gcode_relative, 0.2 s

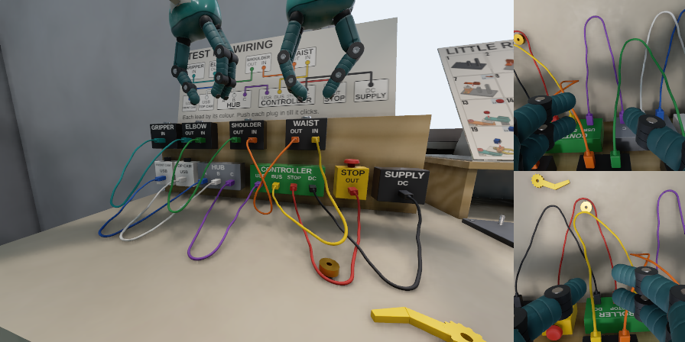R 460 -86 248, 2 -1 -100, 26 97 0, 21, tips 0 -20 145, 12 19 147, -12 18 146. L 504 88 256, 6 -11 -99, 43 90 -8, 40, tips 0 29 146, 12 -28 147, -12 -28 147. Base. Head 0 9. Camera 189 0 168, 99 0 -16, 0 -100 0

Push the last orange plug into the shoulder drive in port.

M2
